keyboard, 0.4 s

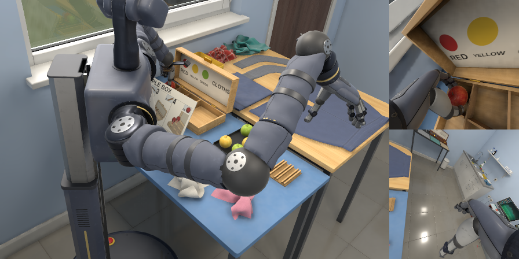R 380 525 777, 0 100 0, 100 0 9, 96, tips 15 -12 123, 21 106 124, 4 106 125, -13 107 122, -28 104 102. L -57 999 1712, 0 100 0, -5 0 -100, 48, tips 15 -14 125, 23 -77 126, 6 -76 125, -10 -43 56, -22 -42 51. Base. Camera 1061, 4 60 80, 100 -7 0

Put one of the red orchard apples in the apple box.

L> a1 f9 x15
